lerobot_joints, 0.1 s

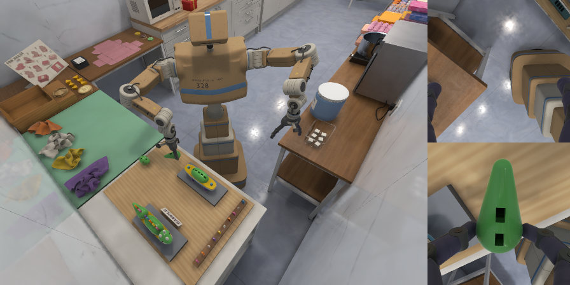R joints 100 33 -114 100 -70 4 -37, 394 -262 916, 0 0 -100, -97 -23 0, 45, tips 0 -31 145, 0 31 146. L joints 123 38 -126 89 -76 25 -134, 431 359 1042, 0 0 -100, 0 -100 0, 126, tips 0 75 146, 0 -74 147. Torso joints 544. Base. Camera 1115 -28 1915, -62 0 -79, 8 99 -7
{"right_j1.pos": 100.1, "right_j2.pos": 32.8, "right_j3.pos": -114.1, "right_j4.pos": 100.1, "right_j5.pos": -70.1, "right_j6.pos": 4.5, "right_j7.pos": -37.0, "right_grip.pos": 36, "right_thumb_x.pos": 0.0, "right_thumb_y.pos": -30.6, "right_thumb_z.pos": 145.3, "right_index_x.pos": 0.0, "right_index_y.pos": 31.0, "right_index_z.pos": 146.2, "left_j1.pos": 123.3, "left_j2.pos": 38.1, "left_j3.pos": -126.4, "left_j4.pos": 88.6, "left_j5.pos": -75.6, "left_j6.pos": 25.4, "left_j7.pos": -134.4, "left_grip.pos": 100, "left_thumb_x.pos": 0.0, "left_thumb_y.pos": 74.6, "left_thumb_z.pos": 146.0, "left_index_x.pos": 0.0, "left_index_y.pos": -74.1, "left_index_z.pos": 146.5, "t1.pos": 544.2, "forward.pos": 0.0, "left.pos": 0.0, "turn_left.pos": 0.0}

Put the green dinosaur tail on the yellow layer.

{"right_j1.pos": 100.6, "right_j2.pos": 28.0, "right_j3.pos": -113.2, "right_j4.pos": 94.0, "right_j5.pos": -71.2, "right_j6.pos": 6.9, "right_j7.pos": -20.0, "right_grip.pos": 24, "right_thumb_x.pos": 0.0, "right_thumb_y.pos": -2.5, "right_thumb_z.pos": 135.5, "right_index_x.pos": 0.0, "right_index_y.pos": -9.1, "right_index_z.pos": 129.2, "left_j1.pos": 123.4, "left_j2.pos": 38.1, "left_j3.pos": -126.4, "left_j4.pos": 88.6, "left_j5.pos": -75.7, "left_j6.pos": 25.4, "left_j7.pos": -134.4, "left_grip.pos": 100, "left_thumb_x.pos": 0.0, "left_thumb_y.pos": 74.6, "left_thumb_z.pos": 146.0, "left_index_x.pos": 0.0, "left_index_y.pos": -74.1, "left_index_z.pos": 146.5, "t1.pos": 544.0, "forward.pos": 0.0, "left.pos": 0.0, "turn_left.pos": 0.0}
